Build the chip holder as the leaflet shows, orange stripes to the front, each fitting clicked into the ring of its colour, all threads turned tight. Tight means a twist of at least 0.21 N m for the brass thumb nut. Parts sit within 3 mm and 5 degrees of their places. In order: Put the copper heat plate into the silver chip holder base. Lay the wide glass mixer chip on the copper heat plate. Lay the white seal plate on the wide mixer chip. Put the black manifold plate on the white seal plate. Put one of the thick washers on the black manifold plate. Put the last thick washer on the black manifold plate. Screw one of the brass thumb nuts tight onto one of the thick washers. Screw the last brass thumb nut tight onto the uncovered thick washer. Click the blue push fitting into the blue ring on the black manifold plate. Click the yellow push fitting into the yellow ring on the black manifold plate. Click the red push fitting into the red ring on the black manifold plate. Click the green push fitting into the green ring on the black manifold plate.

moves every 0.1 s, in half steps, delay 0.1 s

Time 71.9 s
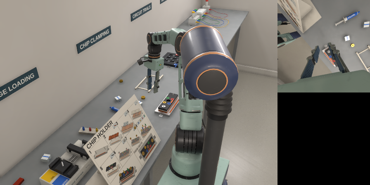C533 R510685565494600494435501576039e545594492

R441428440500510500500
R437438435498510498500
R432448431498510498500
R428460427498510498500
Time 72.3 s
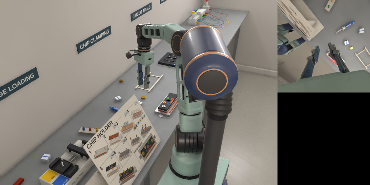C533 R497671552495600495441501581038e541587479

R426470423500510498500
R424482424500510498500
R424490422500510500500
R424496422500510500500
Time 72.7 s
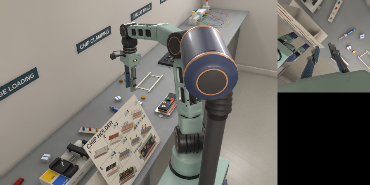C533 R481665535496600495448502585038e536584469

R422498422500510498500
R422500420500510498500
R424502422500508500500
R424500422500508500500
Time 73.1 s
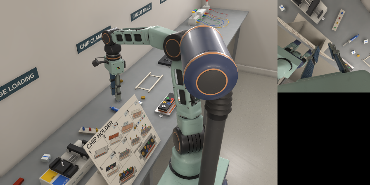C533 R466665519497600496454502589039e533583464

R422500422500510500500e483504507
R422500422498510500500
R424500422500510500500
R424500420500510500500
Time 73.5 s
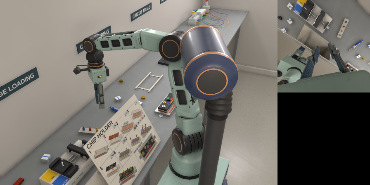C533 R447664500497600496461502592038e528583465

R419500418500510500500
R420500420500510500500
R422502420500510500500
R424506422500510500500
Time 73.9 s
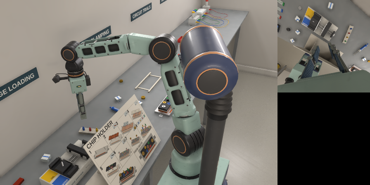C533 R430665482498600497468502595038e519586467

R424512422500510500500
R424522424500510502500
R426532423500510502500
R430544427500510500500
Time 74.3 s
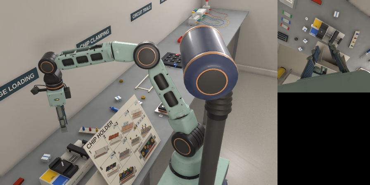C533 R413668465499600498475502597038e504592468

R432554431500510500500
R437564437502510502500e433544489
R443572442502510502500e437546487
R446580446500510502500
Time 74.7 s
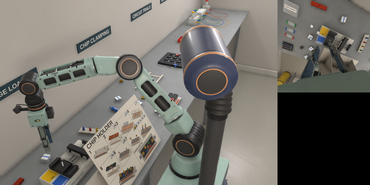C533 R399681450500600499483501599039e488602465

R448584446500510500500
R450586448500508500500
R452586450500508502500
R452588452500510502500
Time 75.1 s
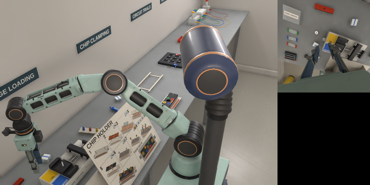C533 R389697440500600499489501599039e474614460

R454590455500510502500
R463596463500506500500
R474596474500504502500
R485588485
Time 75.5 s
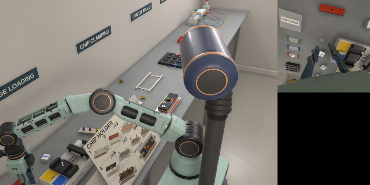C533 R380716430501600500495500600038e463629452

R494566494500502502500
R498536500
hold
hold
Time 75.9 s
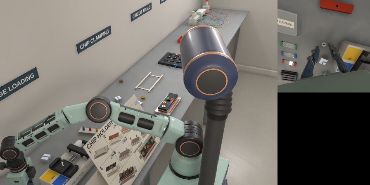C533 R378731428500600500497500600038e459637450

hold
R500520500
R502540500
R502548500
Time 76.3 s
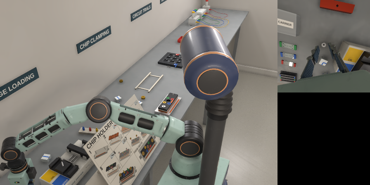C533 R378734428500600500497500600039e459637450

R500540500
R500524500
hold
hold
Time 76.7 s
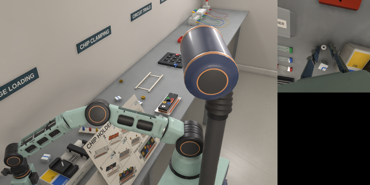C533 R378740428500600500497500600038e457640450

R500506500500498500490
R500506500500498500490
R500506500500500498490
R500506500500500498484
hold
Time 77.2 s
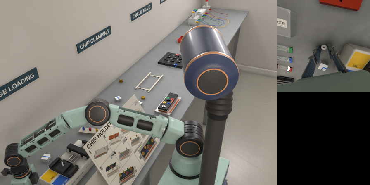C533 R378740428500600500497500600028e457640450

R500504500500500500500
hold
hold
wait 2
R500470502e505488508
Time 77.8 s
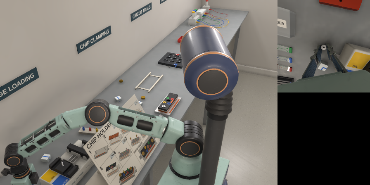C533 R378740428500600500497500600020e457640450

R500436504
R503406512
R505396518
R510396531
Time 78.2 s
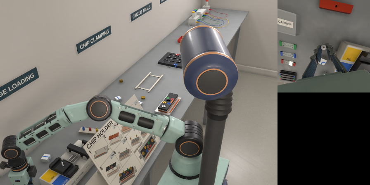C533 R378729429500600500497500600020e460635452

R513402543
R516408555
R519414561
R521418569
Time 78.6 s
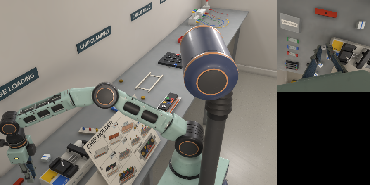C533 R381707438499600500496500600020e466623456

R524424574
R530430578e535468539
R536436579
R541444583
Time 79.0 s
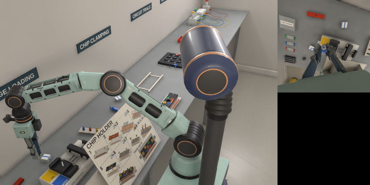C533 R386690454500600500496500600020e474615463

R547454585
R555464588
R561472588
R565484585
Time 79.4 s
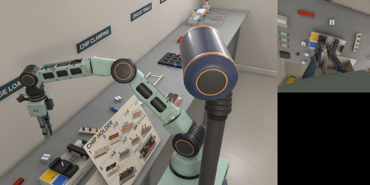C533 R396680473499600500496500600020e485607471

R567494583
R569498585
R571498585
R571500585e552480526
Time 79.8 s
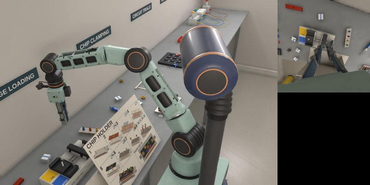C533 R411677491499600500496500600020e498599477

R571500585
R569500583
R568500581
R571500583
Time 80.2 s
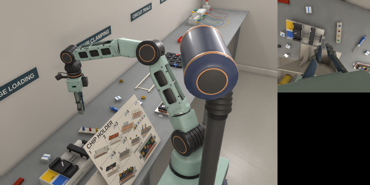C533 R426677510500600500496500600020e509595482

R571500585
R571502583
R572508581
R574516577
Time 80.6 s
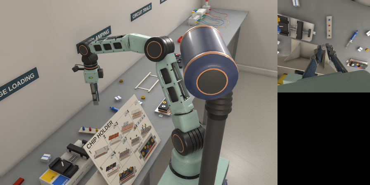C533 R442677528500600500496500600020e517594485

R574524573
R575534568e532508526
R577544562
R575554556
